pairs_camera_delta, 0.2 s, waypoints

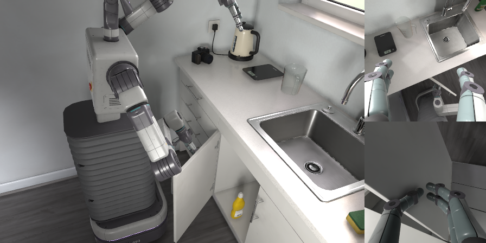R 70 165 1514, 49 76 43, -39 -26 89, 4, tips 0 -11 145, 12 10 146, -12 10 147. L 250 -438 1223, 50 71 51, -8 62 -78, 126, tips 0 75 145, 12 -74 147, -12 -74 147. Camera 1736, 1 -80 -60

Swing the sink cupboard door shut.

R: position x=+35 y=+15 z=-20 rotation rx=-0.4 ry=+1.4 rz=-2.1 grip=+1 thumb thumb_x=+0 thumb_y=-1 thumb_z=+0 index index_x=+0 index_y=+1 index_z=+1 middle middle_x=+0 middle_y=+0 middle_z=+0 | L: position x=+0 y=+0 z=+0
